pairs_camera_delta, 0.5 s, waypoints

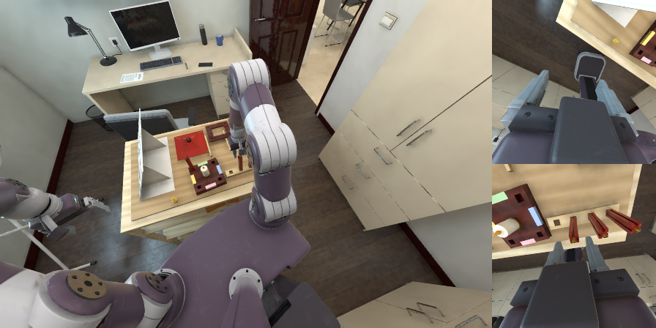R -32 -56 845, 0 51 86, 94 -29 17, 44. L -506 179 528, 0 50 87, 79 -53 31, 94. Base. Head -38 60. Camera 912, 0 -50 -87

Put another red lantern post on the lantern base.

R: position x=+1 y=+20 z=+38 rotation rx=+0.0 ry=+0.4 rz=+0.6 | L: position x=+0 y=-1 z=+1 | base forward=+0 left=+0 turn_left=+0.1 | head pan=+0.1 tilt=+0.0
